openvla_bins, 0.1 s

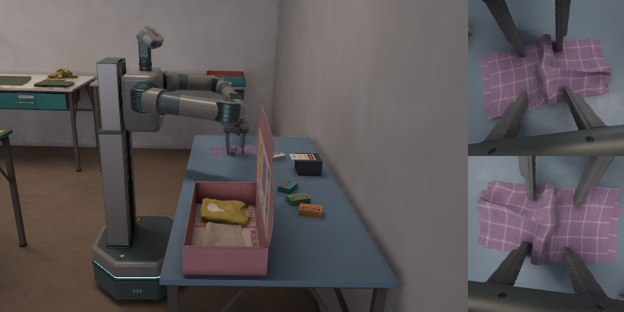R 6 -24 2206, -3 89 46, 100 1 6, 67. L 0 -62 2301, 1 99 -16, -100 0 -7, 67. Base. Camera 752, 3 -94 -34

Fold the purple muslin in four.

128 128 128 128 128 128 126 128 128 128 128 128 128 126 128 128 128
